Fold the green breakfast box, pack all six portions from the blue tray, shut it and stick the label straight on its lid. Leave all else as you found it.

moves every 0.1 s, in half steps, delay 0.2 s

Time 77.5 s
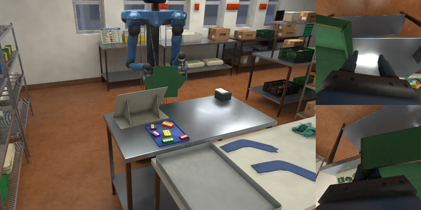C525 R479707765510587451598500520014e428667857 L559685786507593464598500520060e545668877

B503467503
B503464503
B503461503
B503457503
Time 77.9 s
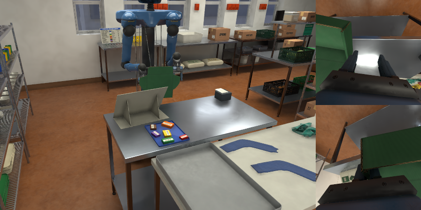C525 R467707760510587451598501520014e416667853 L547685782507593464598500521060e533668873

B504455504
B504452504
B504450504
B505448504
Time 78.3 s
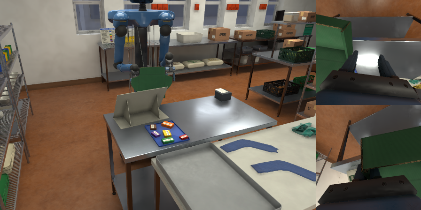C525 R450707755510587451598500522014e398667847 L529685777508593464598500522060e515668869

B505446504
B505444505
B505442505
B505441505
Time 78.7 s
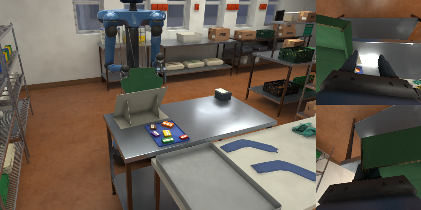C525 R428707747511587452597500523014e376667839 L507685771508593464597500523060e492668862

B505440505
B505439505
B505438505
B505438505
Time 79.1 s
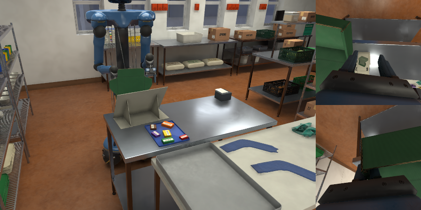C525 R405707739512587452597500524014e351667830 L483685764509593464597500525060e467668855

B506438505
B506437505
L500500500 B505437505
B505438505
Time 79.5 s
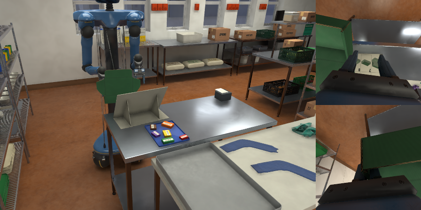C525 R380707730513587452597500526014e325667820 L458685756510593464597500526060e441668847

B505439505
B505439505
B505440505
B505442504
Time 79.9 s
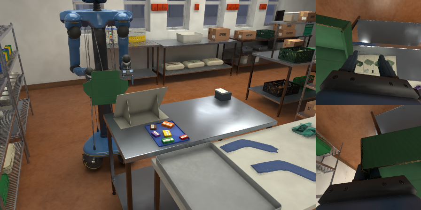C525 R355707720513587452596500527014e299667809 L433685747510593464596500528060e414668838

B505444504
B505445505
R503498501 B505446505
B504449504
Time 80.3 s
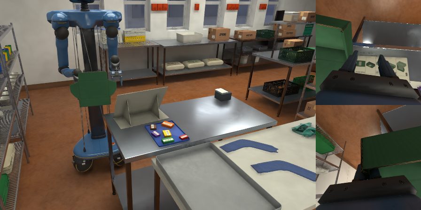C525 R333707711514587452596500529014e275667799 L410685739511593464596500529060e390668829

B504452504
B504454504
B504456503
B503459503
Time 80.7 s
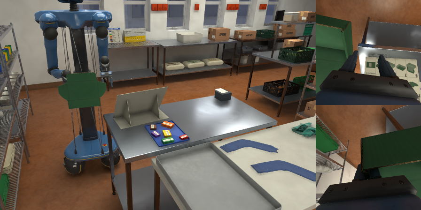C525 R313707702515587453595500530014e254667790 L390685732511593465595500530060e368668822

B503462503
B503465503
B503468503
B502472502
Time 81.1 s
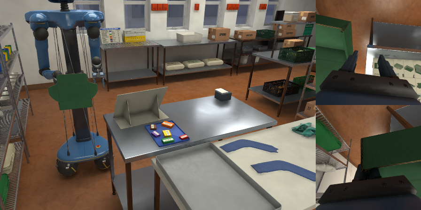C525 R297707695515587453595500531014e237667782 L374685725511593465595500531060e351668815

B502476502
B502479502
B502482501
B501486501
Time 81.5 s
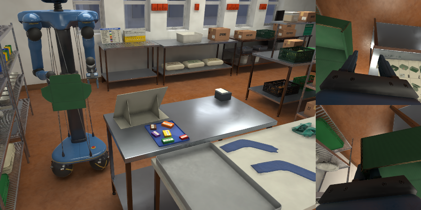C525 R287707691516587453595500532014e225667777 L363685721512593465595500532060e339668810

B501490501
B501493501
hold
hold
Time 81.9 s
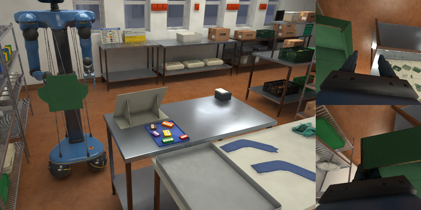C525 R282707688516587453595500532014e219667774 L358685719512593465595500532060e333668808

B502499501
B504498502
B506498502
B508497503
